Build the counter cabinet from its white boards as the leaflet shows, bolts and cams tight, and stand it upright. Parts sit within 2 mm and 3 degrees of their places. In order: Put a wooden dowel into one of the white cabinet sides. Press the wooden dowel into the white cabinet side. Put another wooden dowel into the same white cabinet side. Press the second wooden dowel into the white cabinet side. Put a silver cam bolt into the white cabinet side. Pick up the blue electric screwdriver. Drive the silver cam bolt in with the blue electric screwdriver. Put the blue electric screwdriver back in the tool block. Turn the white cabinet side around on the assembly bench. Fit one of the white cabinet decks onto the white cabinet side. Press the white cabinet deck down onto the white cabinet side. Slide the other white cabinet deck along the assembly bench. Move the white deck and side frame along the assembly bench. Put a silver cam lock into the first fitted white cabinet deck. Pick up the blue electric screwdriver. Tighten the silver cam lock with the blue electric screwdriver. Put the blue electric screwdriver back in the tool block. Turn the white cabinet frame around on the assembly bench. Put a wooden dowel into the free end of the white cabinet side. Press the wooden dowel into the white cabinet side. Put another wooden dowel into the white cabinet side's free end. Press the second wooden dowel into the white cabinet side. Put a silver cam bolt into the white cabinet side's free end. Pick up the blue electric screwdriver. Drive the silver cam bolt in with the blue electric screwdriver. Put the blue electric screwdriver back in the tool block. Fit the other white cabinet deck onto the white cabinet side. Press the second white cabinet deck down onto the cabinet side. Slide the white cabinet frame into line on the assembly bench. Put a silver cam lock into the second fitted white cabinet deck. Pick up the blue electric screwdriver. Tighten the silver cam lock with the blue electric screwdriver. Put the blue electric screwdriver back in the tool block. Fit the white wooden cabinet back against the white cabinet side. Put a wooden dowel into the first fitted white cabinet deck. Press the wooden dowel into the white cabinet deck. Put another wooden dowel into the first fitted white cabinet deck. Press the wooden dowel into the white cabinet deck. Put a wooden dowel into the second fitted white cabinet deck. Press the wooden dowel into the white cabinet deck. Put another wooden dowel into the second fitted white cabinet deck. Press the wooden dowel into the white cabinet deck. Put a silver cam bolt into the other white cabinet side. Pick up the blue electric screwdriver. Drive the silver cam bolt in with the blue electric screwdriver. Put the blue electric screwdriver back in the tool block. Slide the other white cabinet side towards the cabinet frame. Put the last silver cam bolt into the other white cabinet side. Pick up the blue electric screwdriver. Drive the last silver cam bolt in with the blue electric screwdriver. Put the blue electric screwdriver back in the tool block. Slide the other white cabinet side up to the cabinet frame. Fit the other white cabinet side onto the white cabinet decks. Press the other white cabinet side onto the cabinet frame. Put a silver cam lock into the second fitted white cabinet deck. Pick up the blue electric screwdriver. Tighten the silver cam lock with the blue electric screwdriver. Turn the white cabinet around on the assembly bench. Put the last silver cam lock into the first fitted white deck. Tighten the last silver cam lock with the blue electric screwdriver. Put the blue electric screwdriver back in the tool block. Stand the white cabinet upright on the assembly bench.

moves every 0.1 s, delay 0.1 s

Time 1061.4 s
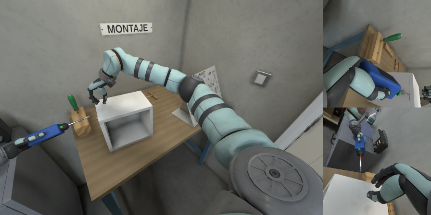C538 R437579368500600500400500504018t513525605i520555605m505555605e529550348 L391599339586492551535437430037t514487604i518438605m502438605e386550242 E462535

R501501499 L505497507506502514500
L504497503504501508500
R501499498
hold
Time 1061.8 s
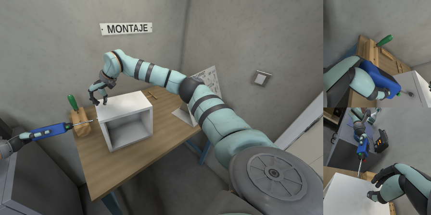C538 R437580368500600500400500504018t513525605i520555605m505555605e529550348 L391599343588504548544451425037t514487604i517438605m502438605e386550243 E462535

hold
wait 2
R502498499 L501497498
Lt503483497i500515496m501509497
L501497498
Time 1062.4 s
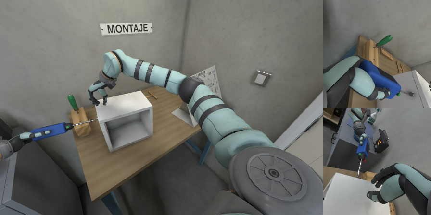C538 R437580368500600500400500504018t513525605i520555605m505555605e529550348 L391599342588504548544450425037t514487604i517438605m502438605e386550243 E462535

hold
hold
R501508498 L501498498500500499500
R501517498 L502498498500499499500
